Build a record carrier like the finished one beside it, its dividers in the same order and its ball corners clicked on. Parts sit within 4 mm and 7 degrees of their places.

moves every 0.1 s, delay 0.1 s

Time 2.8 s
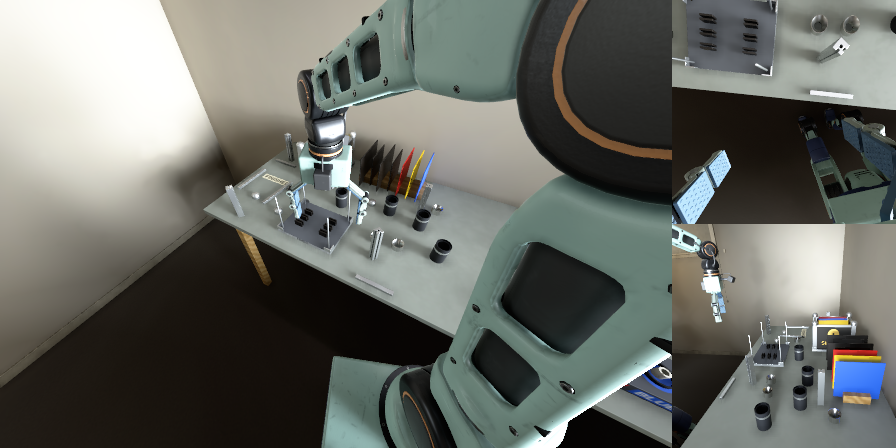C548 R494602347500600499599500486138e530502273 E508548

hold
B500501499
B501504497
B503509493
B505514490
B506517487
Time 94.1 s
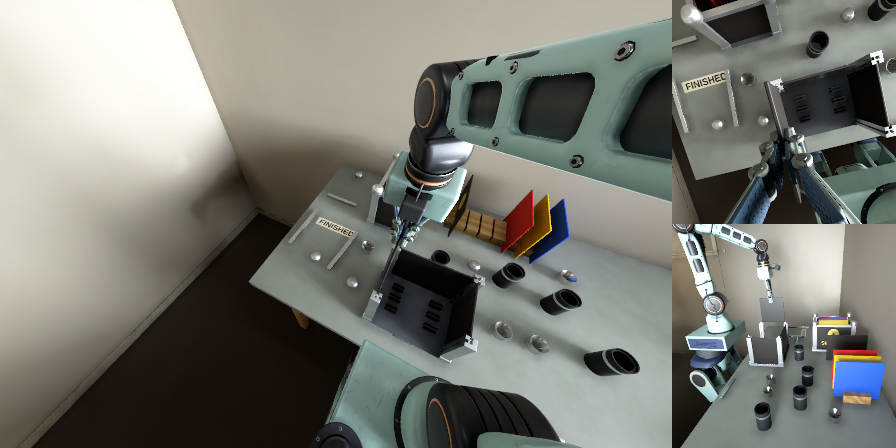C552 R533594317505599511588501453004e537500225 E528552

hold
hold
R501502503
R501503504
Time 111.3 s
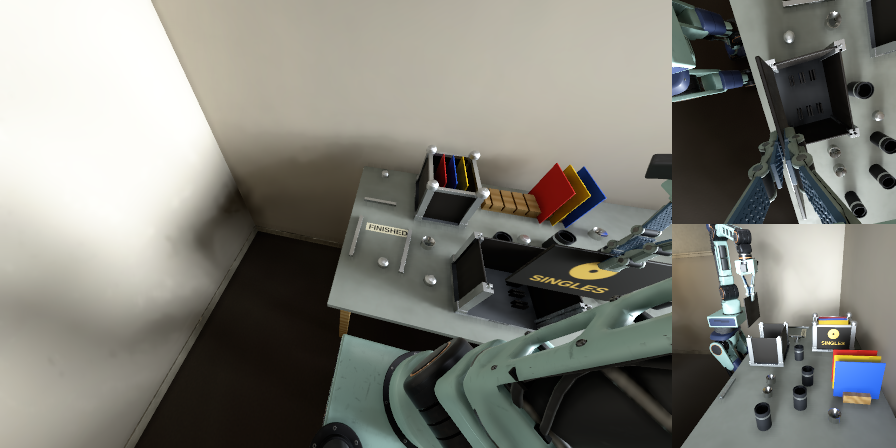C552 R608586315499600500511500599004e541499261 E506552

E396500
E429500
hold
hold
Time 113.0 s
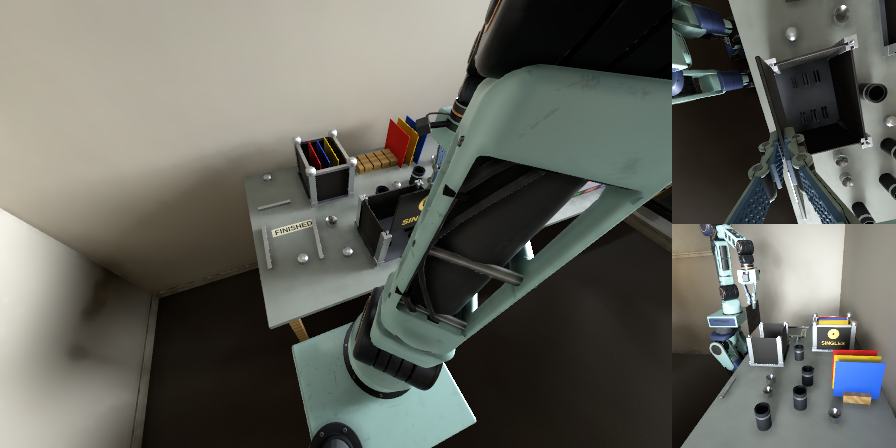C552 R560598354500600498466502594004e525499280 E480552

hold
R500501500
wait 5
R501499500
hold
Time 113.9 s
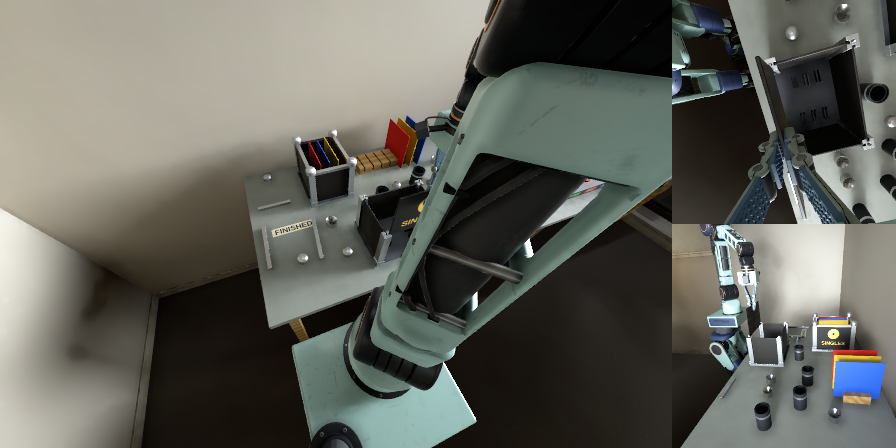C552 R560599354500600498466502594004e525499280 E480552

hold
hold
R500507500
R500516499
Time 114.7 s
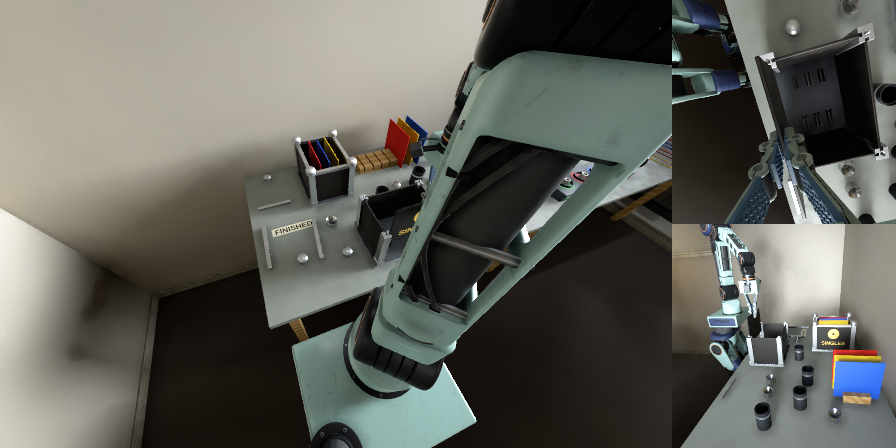C552 R560615354499600498466502594004e528500286 E480552

R500541499
R500538499
R500531500500500499500
R500523500
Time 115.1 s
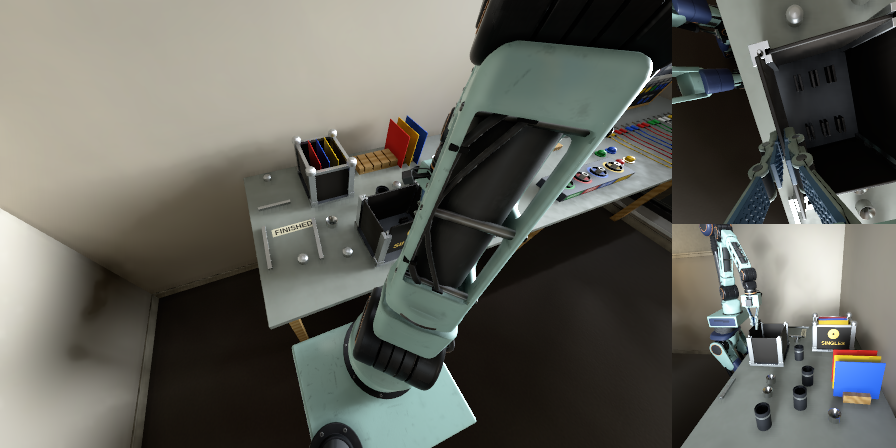C552 R560631354500600498466502594004e532503295 E480552

R499517499
R500512499
R500506500
hold
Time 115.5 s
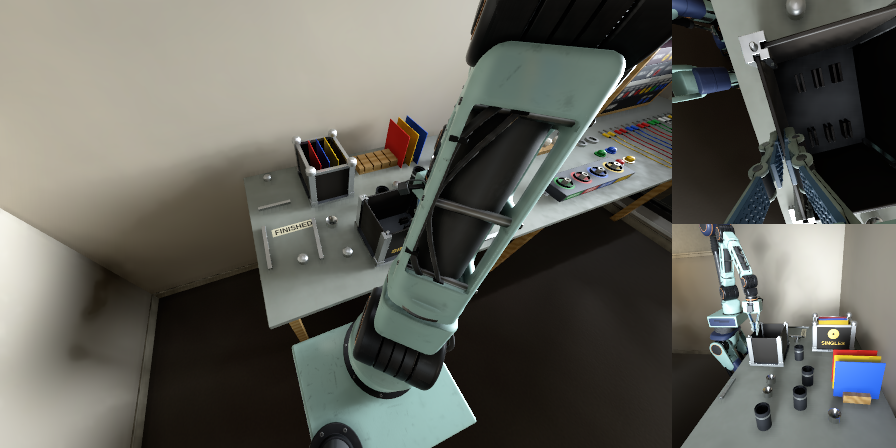C552 R560637354500600498466502594004e533504299 E480552

hold
R500500499500500500512
hold
R500500500
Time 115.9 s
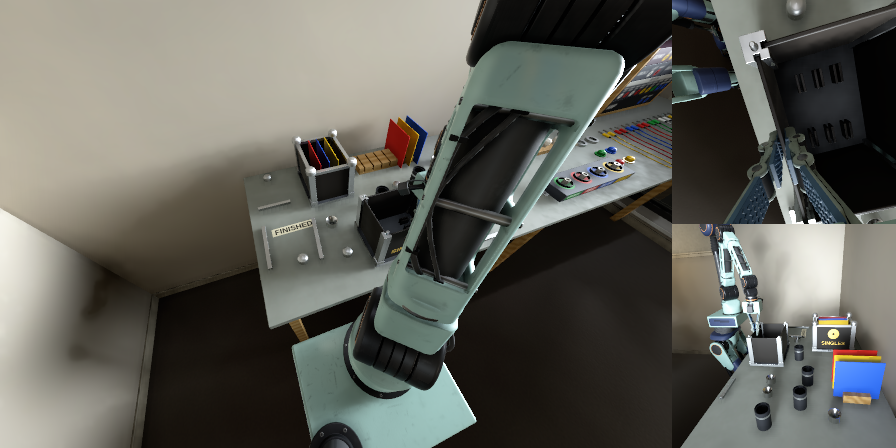C552 R560637354500600498466502594015e533504299 E480552

hold
R500495500
R500487500
R499473500
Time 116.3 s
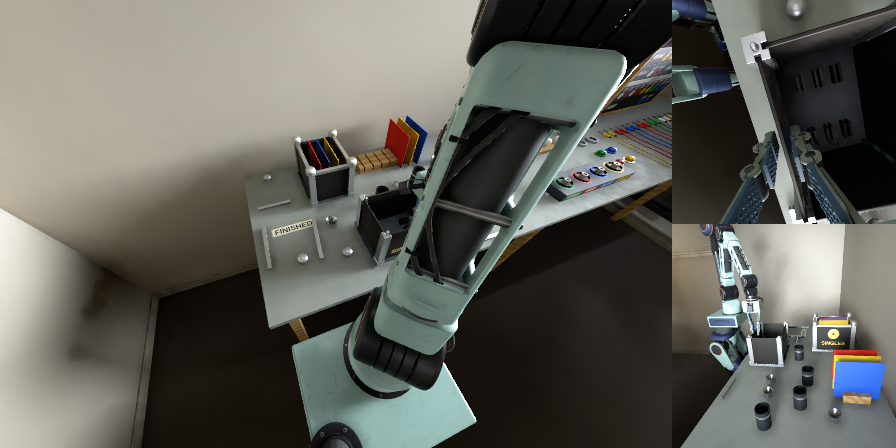C552 R560633354500600498466502594018e532503297 E480552

R497459501500502500500
R489457502500507500518
R477469504500514500500
R462486507500523501500
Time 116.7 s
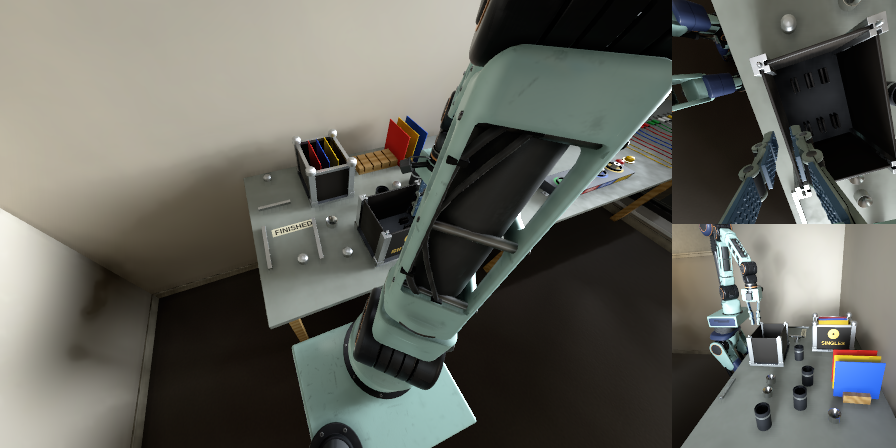C552 R553617355500600499481501598035e527500287 E480552

R449500509500531501500
R442507510500535501500
R439509511500538501500
R439508511500538501500
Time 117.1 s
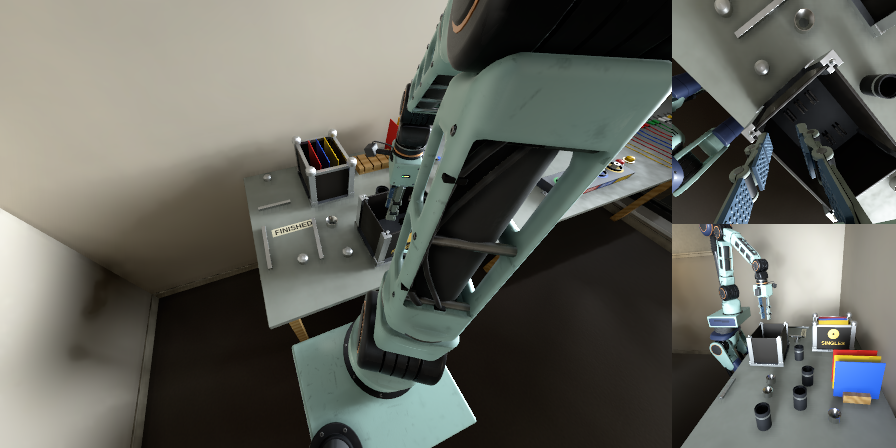C552 R531619359500600499526501596036e523500287 E480552

R440508511500538501500
R439508511501539501500
R440509511501538501500
R441511510500537501500
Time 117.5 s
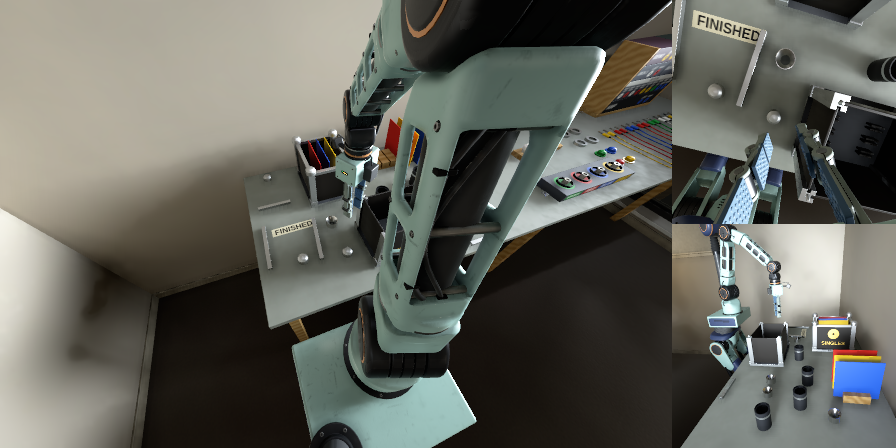C552 R502624364500600500579500562036e519502293 E480552

R442517511500537501500
R452528509500531501500
R465543507501523501500
R480553505501514501500
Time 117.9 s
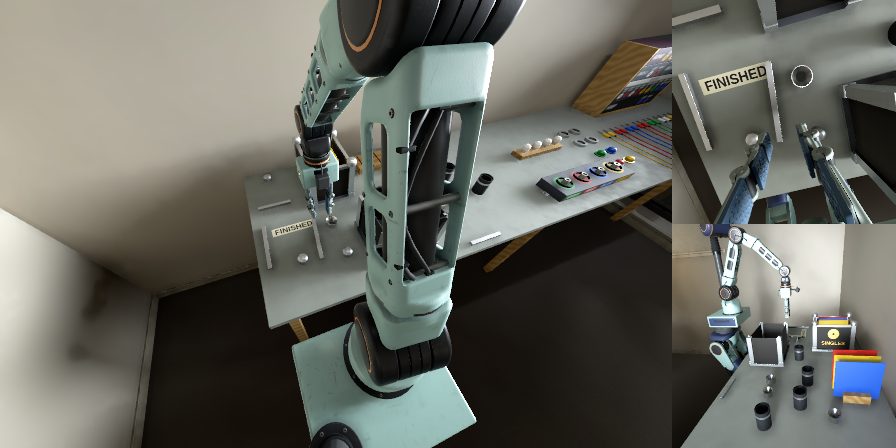C552 R484635368501600500596500528036e510507307 E480552

R492556502
R499549500
R501534500
R501518500
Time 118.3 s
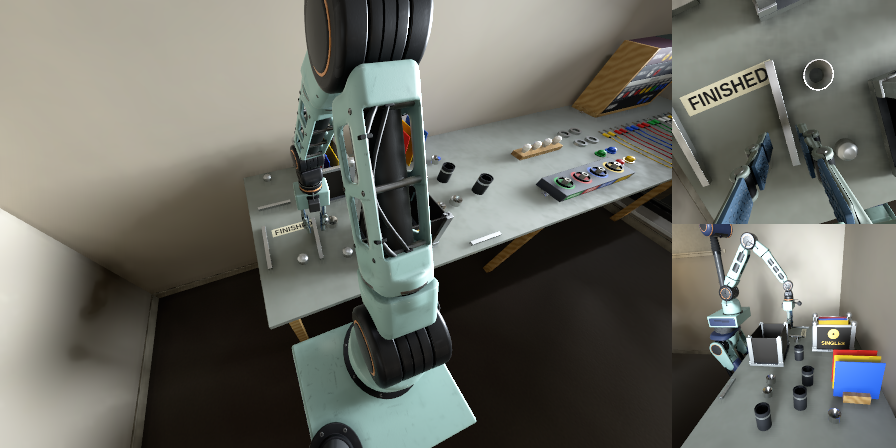C552 R482656368500600500597500523036e504515320 E480552

R501507500500501500500
hold
R501500500
hold
hold
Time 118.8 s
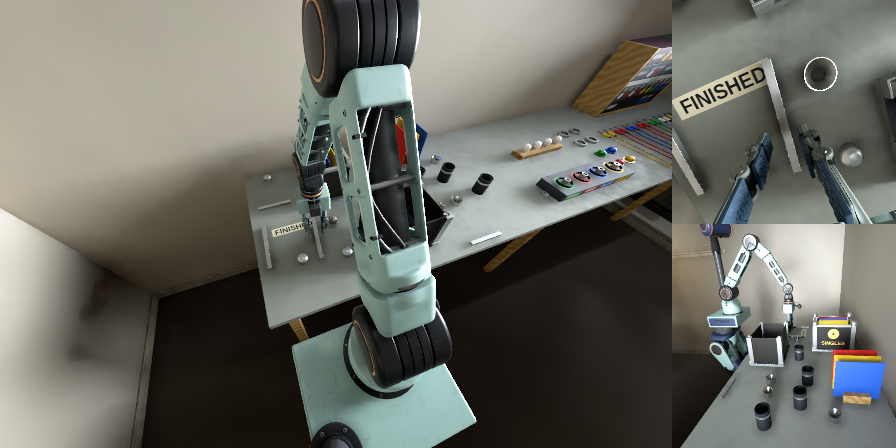C552 R482657368500600500598500522036e504516321 E480552

R500506501
R500513502
R500522502
R500527502
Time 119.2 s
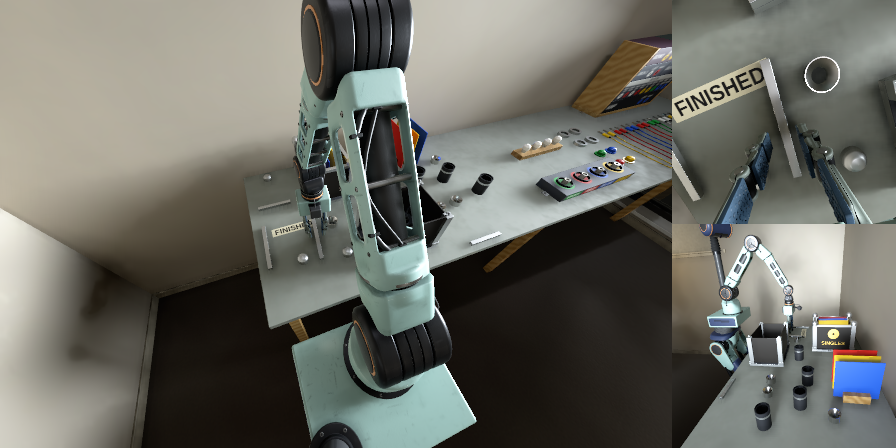C552 R482663368500600500598500522036e502519325 E480552

R500523502
R500514501
R500506500501500500500
hold
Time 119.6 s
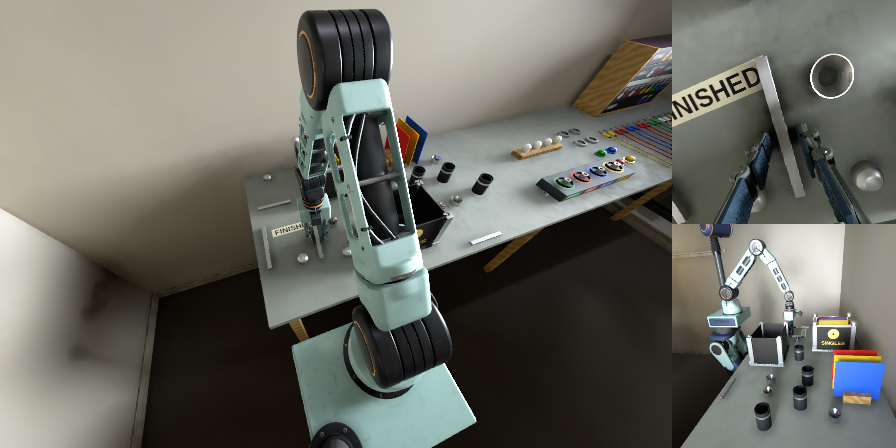C552 R482670369500600500597500522036e500523329 E480552

hold
R500500500500500500464
hold
hold
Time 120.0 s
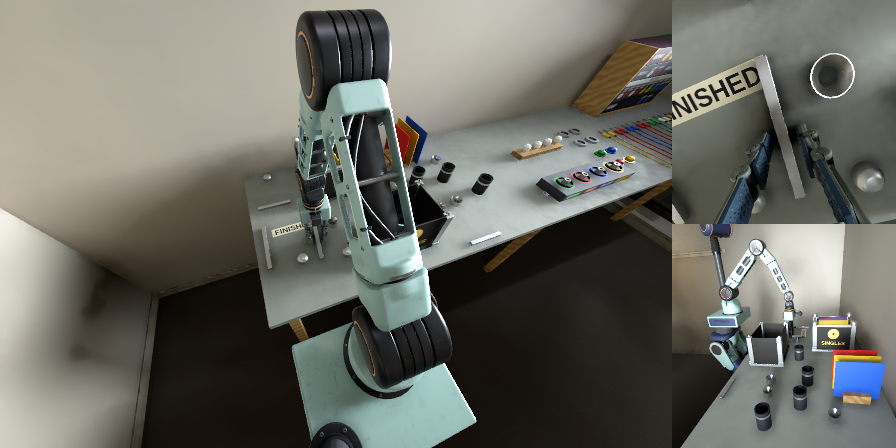C552 R482670369500600500597500522025e500523329 E480552

hold
hold
hold
R500498500
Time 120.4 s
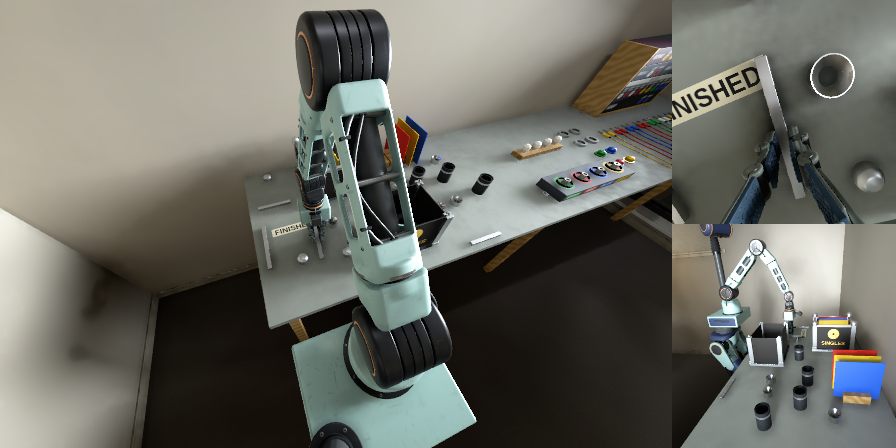C552 R482670369500600500597500522013e500523329 E480552

R500491500
R500480500
R500463500
R500448500
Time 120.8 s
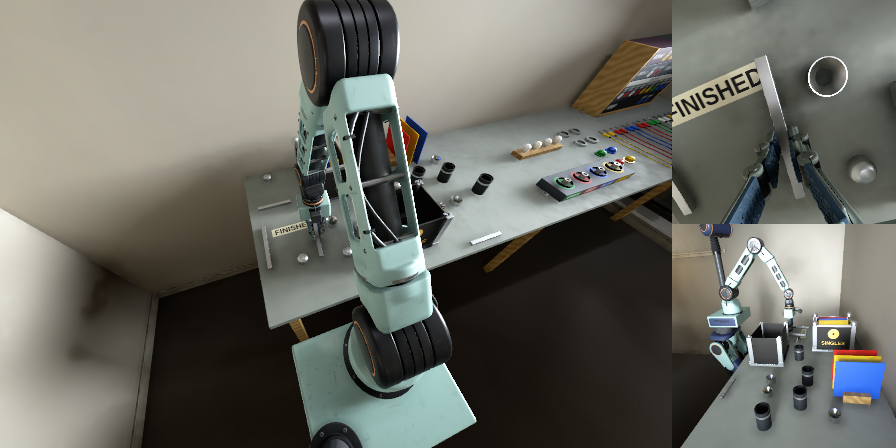C552 R482661369500600501597500522013e503518323 E480552

R501439499
R504437498499502500500
R512440497499507500500
R523446494499512500500
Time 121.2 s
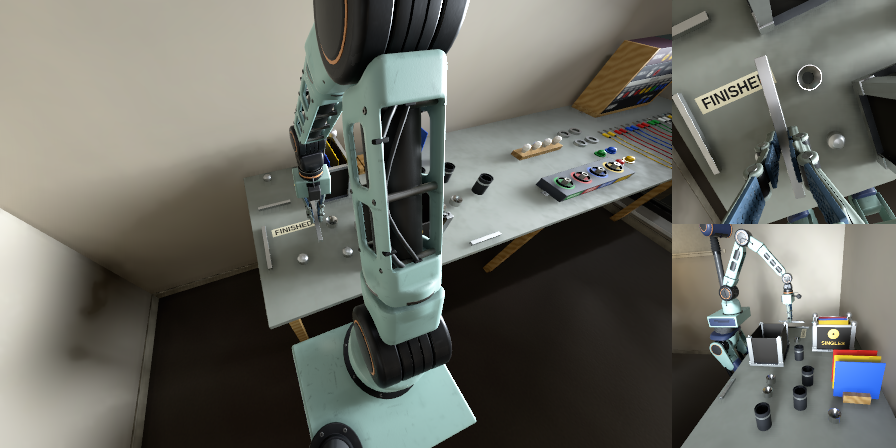C552 R484635368500600501598500518013e510507306 E480552

R540459490499521500500
R552474487500528500500
R559484487500531500500
R561489486499532500500
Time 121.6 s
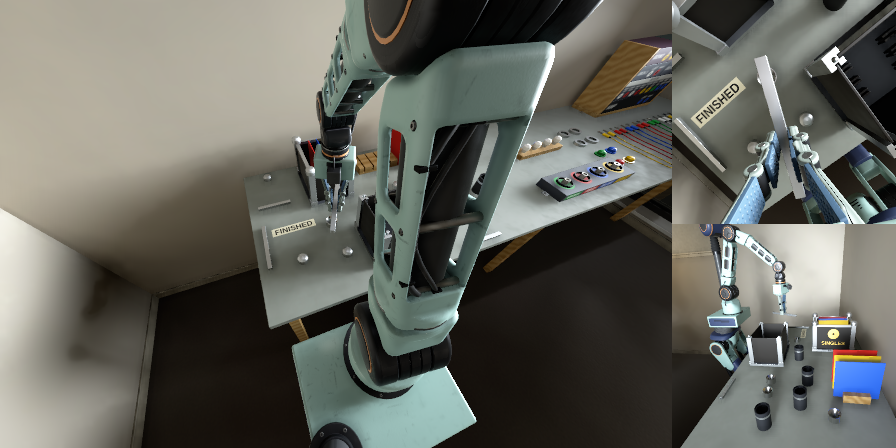C552 R505621363499600501598501480013e517501291 E480552

R561492486499533500500
R560492485499533499500
R561491485499533499500
R562491486500533499500
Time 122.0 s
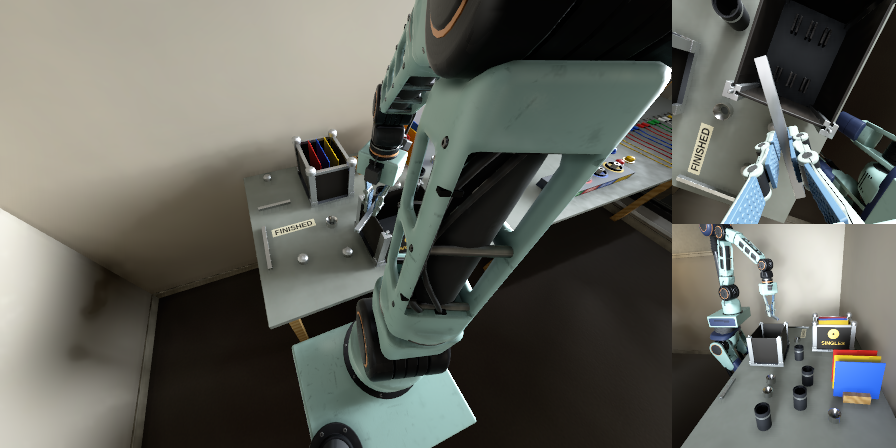C552 R531617357499600500577501436013e522500283 E480552

R561491486500532499500
R557494486499530499500
R545506490499524499500
R532519494500517499500
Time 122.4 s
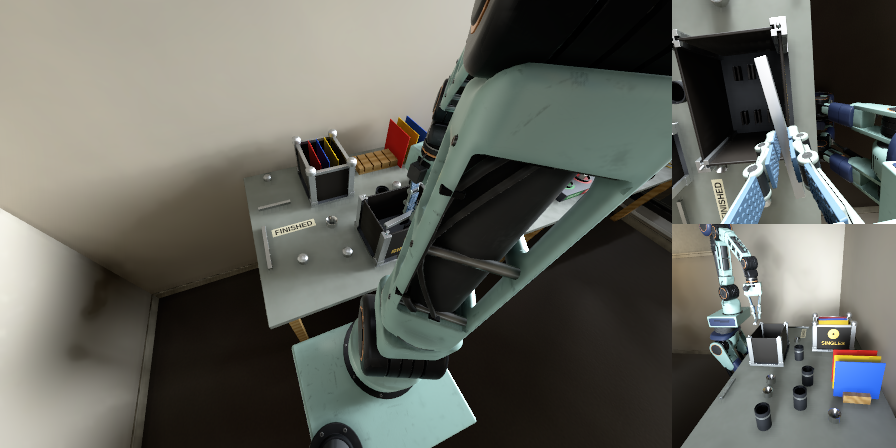C552 R555616351499600500542501409013e525500283 E480552

R517524497500509499500
R507521498
R501512500
hold
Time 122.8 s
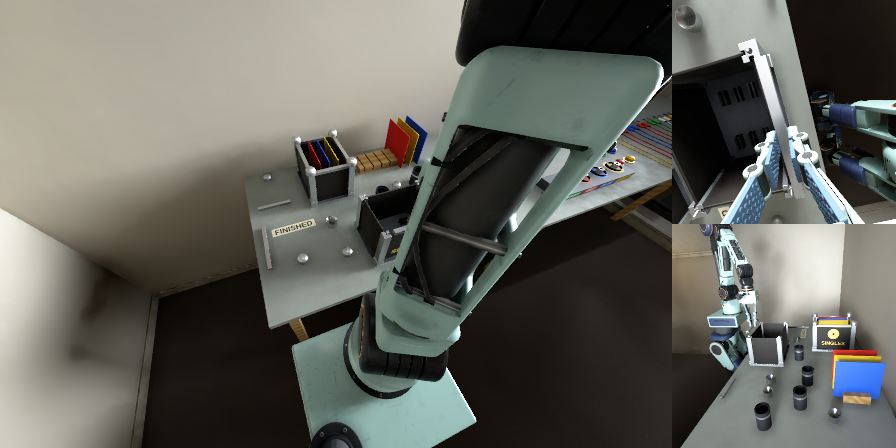C552 R560624350500600500535500406013e526501288 E480552

R499500500500500500500
hold
hold
R499500505500500498500
R498500509501500496500
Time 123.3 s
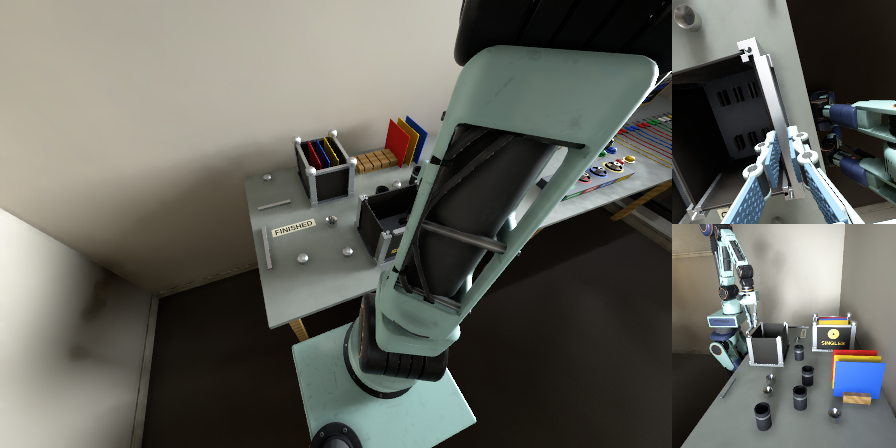C552 R559624350500600500534500406013e526501289 E480552

R498501509501500496500
R499503506
R500505503
R500506501
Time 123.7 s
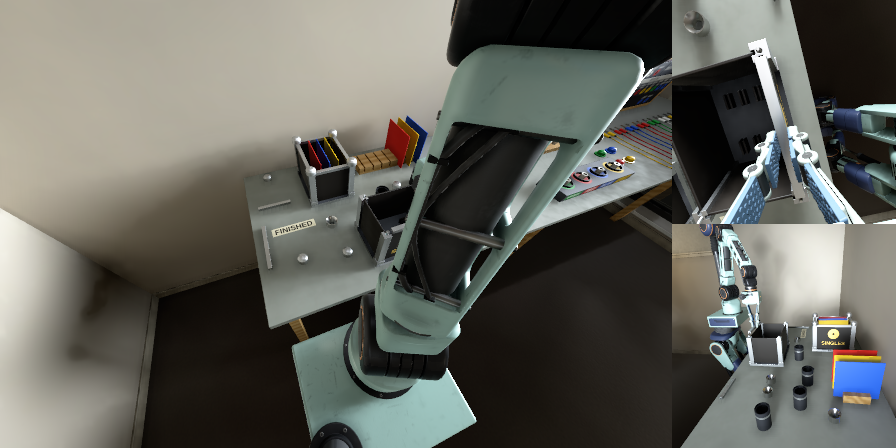C552 R559626354505600501534499406013e525501291 E480552

R499505499
R498504499
R498502499
R498501499500500501500
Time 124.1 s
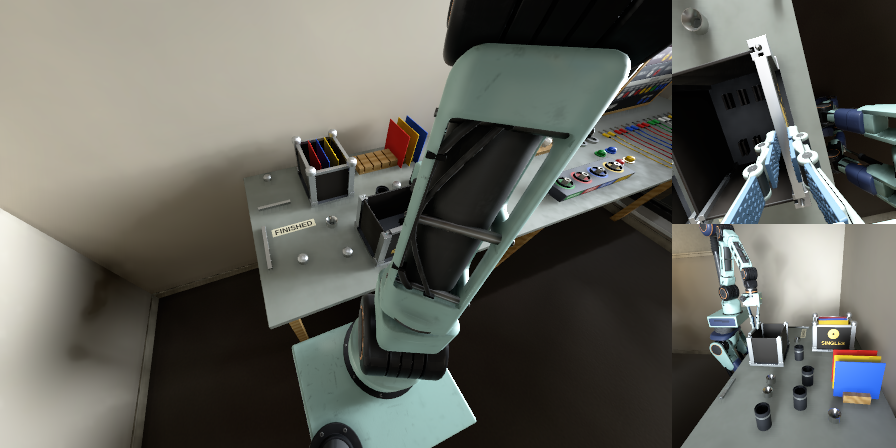C552 R558628353505600501534499406013e525501291 E480552

R499502499499500502500
R500505500499500503500
R500507500499500503500
R501507500499500502500
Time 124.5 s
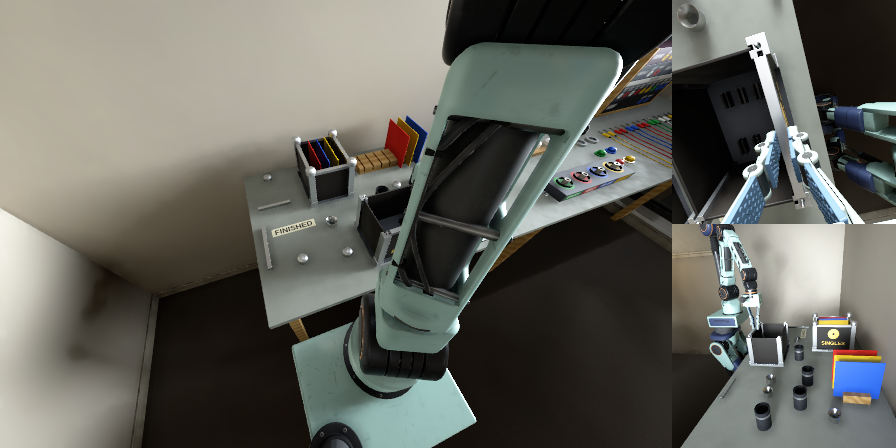C552 R558629353501600500534500406013e526502294 E480552

R501504500
hold
hold
R500500500500500501512
